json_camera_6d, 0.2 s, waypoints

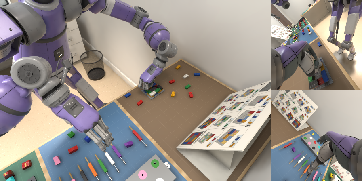R -124 116 479, 4 67 75, 85 37 -37, 96, tips 15 -12 123, 21 106 124, 4 106 125, -13 107 122. L 59 -17 854, 3 67 75, 79 -47 39, 3, tips 17 -34 107, 18 -60 108, 7 -44 74, -10 -40 66. Base. Camera 655, -4 -66 -75
{"right": {"position": [-0.124, 0.116, 0.479], "rotation": [0.520, -0.650, 0.554, 0.853, 0.368, -0.369], "gripper": 0.096, "thumb": [0.015, -0.012, 0.123], "index": [0.021, 0.106, 0.124], "middle": [0.004, 0.106, 0.125], "ring": [-0.013, 0.107, 0.122]}, "left": {"position": [0.059, -0.017, 0.854], "rotation": [-0.611, -0.578, 0.541, 0.791, -0.472, 0.389], "gripper": 0.003, "thumb": [0.017, -0.034, 0.107], "index": [0.018, -0.060, 0.108], "middle": [0.007, -0.044, 0.074], "ring": [-0.010, -0.040, 0.066]}, "base": [0.000, 0.000, 0.000]}

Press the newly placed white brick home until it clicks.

{"right": {"position": [-0.124, 0.116, 0.479], "rotation": [0.520, -0.650, 0.554, 0.853, 0.368, -0.369], "gripper": 0.096, "thumb": [0.015, -0.012, 0.123], "index": [0.021, 0.106, 0.124], "middle": [0.004, 0.106, 0.125], "ring": [-0.013, 0.107, 0.122]}, "left": {"position": [0.059, -0.016, 0.855], "rotation": [-0.613, -0.577, 0.540, 0.790, -0.475, 0.389], "gripper": 0.003, "thumb": [0.017, -0.033, 0.107], "index": [0.018, -0.060, 0.108], "middle": [0.006, -0.043, 0.074], "ring": [-0.010, -0.040, 0.067]}, "base": [0.000, 0.000, 0.000]}
